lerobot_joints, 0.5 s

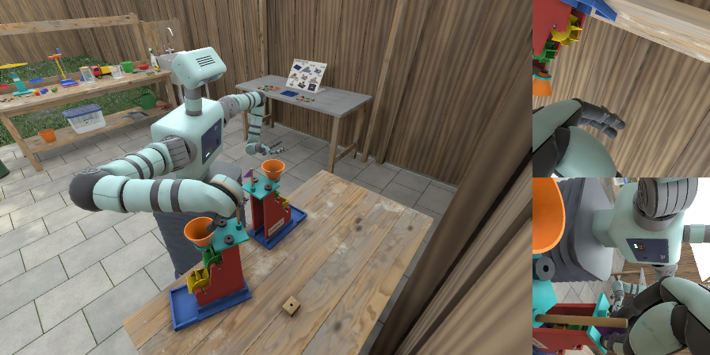R joints 116 112 -104 107 -54 105 14, 362 -333 390, 32 47 -82, -71 69 11, 0, tips 12 34 104, 20 42 105, 5 44 105. L joints 42 84 -121 114 -55 -129 96, 317 396 170, 88 31 37, -34 94 1, 75, tips 13 4 104, 20 -83 106, 5 -83 106. Torso joints 215. Base. Camera 584 -834 867, -23 78 -59, 96 26 -3
{"right_j1.pos": 115.6, "right_j2.pos": 112.4, "right_j3.pos": -104.3, "right_j4.pos": 107.3, "right_j5.pos": -53.5, "right_j6.pos": 104.9, "right_j7.pos": 13.7, "right_grip.pos": 0, "right_thumb_x.pos": 12.3, "right_thumb_y.pos": 33.7, "right_thumb_z.pos": 103.9, "right_index_x.pos": 20.2, "right_index_y.pos": 42.2, "right_index_z.pos": 105.1, "right_middle_x.pos": 5.4, "right_middle_y.pos": 44.0, "right_middle_z.pos": 105.4, "left_j1.pos": 42.5, "left_j2.pos": 84.5, "left_j3.pos": -121.0, "left_j4.pos": 113.8, "left_j5.pos": -55.0, "left_j6.pos": -129.2, "left_j7.pos": 95.6, "left_grip.pos": 93, "left_thumb_x.pos": 12.6, "left_thumb_y.pos": 4.5, "left_thumb_z.pos": 104.4, "left_index_x.pos": 20.3, "left_index_y.pos": -82.9, "left_index_z.pos": 105.5, "left_middle_x.pos": 5.1, "left_middle_y.pos": -83.3, "left_middle_z.pos": 105.6, "t1.pos": 214.9, "forward.pos": 0.0, "left.pos": 0.0, "turn_left.pos": 0.0}

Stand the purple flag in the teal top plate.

{"right_j1.pos": 114.6, "right_j2.pos": 112.4, "right_j3.pos": -104.9, "right_j4.pos": 107.3, "right_j5.pos": -53.2, "right_j6.pos": 104.2, "right_j7.pos": 12.6, "right_grip.pos": 0, "right_thumb_x.pos": 16.6, "right_thumb_y.pos": 45.6, "right_thumb_z.pos": 99.2, "right_index_x.pos": 18.3, "right_index_y.pos": 36.4, "right_index_z.pos": 102.9, "right_middle_x.pos": 4.7, "right_middle_y.pos": 38.2, "right_middle_z.pos": 102.4, "left_j1.pos": 42.5, "left_j2.pos": 84.5, "left_j3.pos": -121.0, "left_j4.pos": 113.8, "left_j5.pos": -55.0, "left_j6.pos": -129.1, "left_j7.pos": 95.5, "left_grip.pos": 93, "left_thumb_x.pos": 12.7, "left_thumb_y.pos": 4.3, "left_thumb_z.pos": 104.5, "left_index_x.pos": 20.3, "left_index_y.pos": -82.8, "left_index_z.pos": 105.5, "left_middle_x.pos": 5.1, "left_middle_y.pos": -83.9, "left_middle_z.pos": 105.6, "t1.pos": 214.9, "forward.pos": 0.0, "left.pos": 0.0, "turn_left.pos": 0.0}
